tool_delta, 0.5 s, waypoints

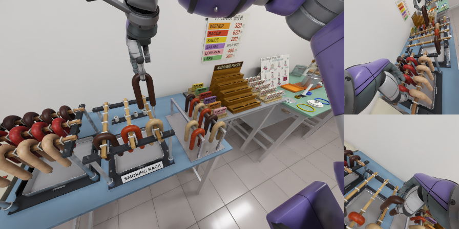R -93 130 342, 2 100 -4, -39 4 92, 18, tips 15 30 124, 24 62 126, 6 63 125, -10 43 55. L -529 195 154, 0 100 0, -39 0 -92, 30, tips 15 -24 125, 24 -69 125, 6 -69 125, -10 -40 66. Base. Camera 1313, 0 64 76, 100 0 0

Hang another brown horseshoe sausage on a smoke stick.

R656499522499500500485t501511497i499494498m500494498r500500500 L500500500500500500500t500500500i500501500m500500500r500500500 B500500500
